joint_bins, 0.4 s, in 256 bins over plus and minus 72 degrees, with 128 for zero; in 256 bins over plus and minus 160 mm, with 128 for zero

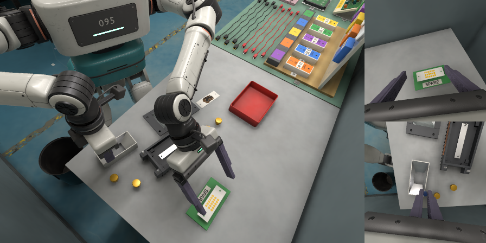R joints 114 35 -103 94 -71 89 -42, 475 -162 72, 0 0 -100, 99 16 0, 12. L joints 110 -3 -121 55 -94 64 77, 710 40 75, 61 17 -77, 26 -96 0, 114. Torso joints 201. Base. Camera 763 -142 613, -43 34 -84, 53 85 7

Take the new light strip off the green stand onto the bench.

128 128 128 128 128 128 128 0 117 117 129 109 121 131 132 228 128 128 128 128
